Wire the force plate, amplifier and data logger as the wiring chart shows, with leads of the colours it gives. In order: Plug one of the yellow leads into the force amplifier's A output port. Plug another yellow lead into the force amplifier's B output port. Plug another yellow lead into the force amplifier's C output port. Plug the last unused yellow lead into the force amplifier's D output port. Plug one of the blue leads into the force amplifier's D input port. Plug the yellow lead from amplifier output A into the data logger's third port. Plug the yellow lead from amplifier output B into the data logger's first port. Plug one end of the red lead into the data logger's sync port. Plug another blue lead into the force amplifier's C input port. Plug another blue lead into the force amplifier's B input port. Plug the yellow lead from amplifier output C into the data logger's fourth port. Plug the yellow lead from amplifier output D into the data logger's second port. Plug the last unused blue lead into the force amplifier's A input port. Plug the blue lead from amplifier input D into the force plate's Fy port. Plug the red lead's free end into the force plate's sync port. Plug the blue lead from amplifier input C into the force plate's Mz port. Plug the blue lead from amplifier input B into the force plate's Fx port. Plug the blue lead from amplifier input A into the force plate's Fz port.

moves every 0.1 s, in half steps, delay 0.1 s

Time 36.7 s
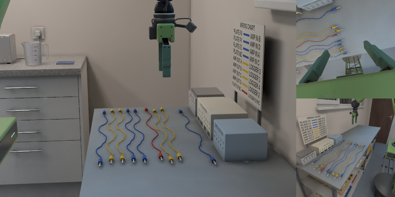C513 R511561598500600500507500400104e423422597

hold
B500499503
B500497512
B500493525
B500490538
B500487549
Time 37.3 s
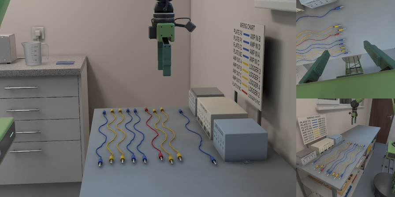C513 R511561605500600500512500401104e423422599

B499484559
B498482567
B497480572
B495479576
B494479578
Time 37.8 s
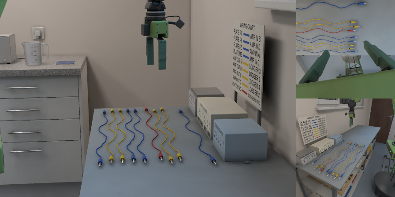C513 R504561635500600500535500406104e421422608

B494480578
B493481576
B492482571
B491484564
B492487556
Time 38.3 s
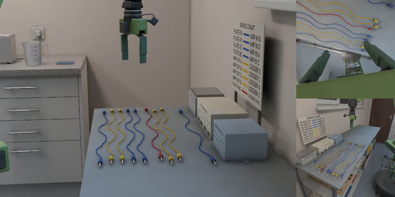C513 R485560667500600500559500419104e412422619

B493490546
B495493535
B497495522
B498498510
hold
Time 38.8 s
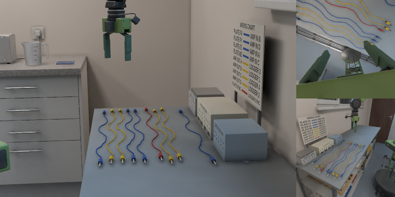C513 R471561680500600500569500428104e405422623

hold
hold
hold
hold
hold
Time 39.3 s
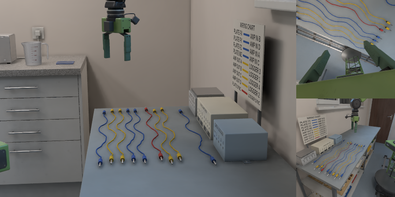C513 R471560680500600500569500428104e404422623

R510510521500494500460
R522522547500488500460
R537540576500482500460
R545548593500478500460
R549552605500476500460
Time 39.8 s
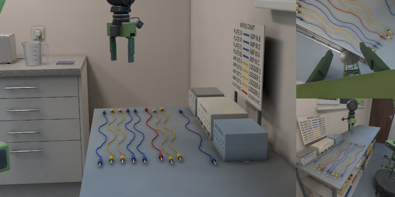C513 R476566692500600500576500435073e410427630

R551554606500474500460
R549552605501474498473
R551552606501474498500
R550552608503474499500
R552552609503474499500
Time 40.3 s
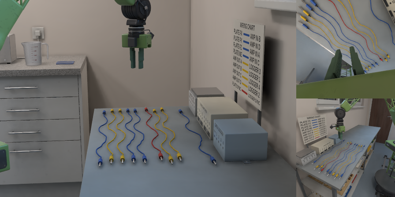C513 R490580720500600499589500455024e426443653

R552552604500476500500
R551554606500476500500
R550554608501474498500
R551552606501474498500
R553552607503474499500
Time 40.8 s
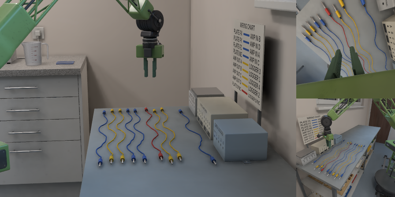C513 R503594749500600499597500477024e438466674

R553554607503474499500
R549554605501474498500
R548550599501476498500
R539542580501480498500
R527530555503486499500
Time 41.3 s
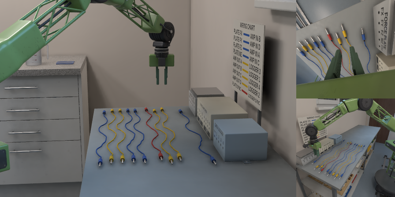C513 R516608776500600499600500500024e448495693

R513512527
R506504509
hold
hold
R497526498
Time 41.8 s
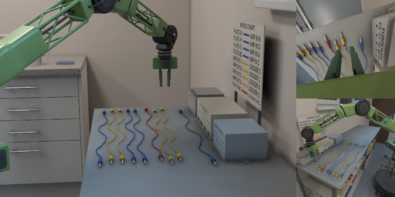C513 R519610781500600500600500504024e451504698

R492554495
R486588491500498500500
R483602489
R486594491
R493572496
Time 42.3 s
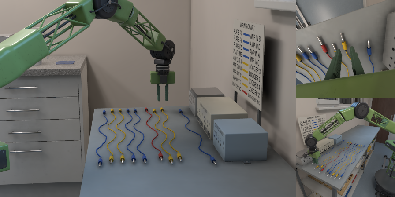C513 R516629779500600500600500505024e452509700

R498546496
R500530500500500500476
R500512500
hold
R500502500
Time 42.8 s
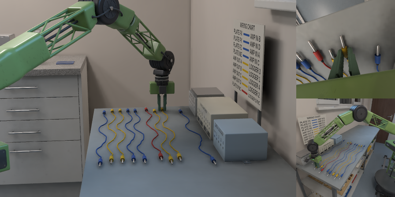C513 R515639779500600500600500505013e453515702

hold
hold
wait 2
R500472500498504499500
R501440498498512499500
R501402487498530499500
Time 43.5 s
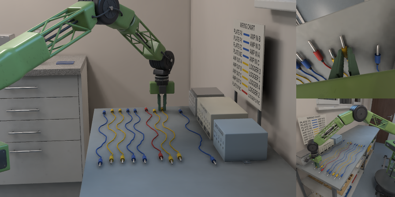C513 R515637779500600500600500504012e453514702

R507388467499548502500
R513402430499556502500
R518434398497558501500
R522470376497558501500
R523490370498556503500
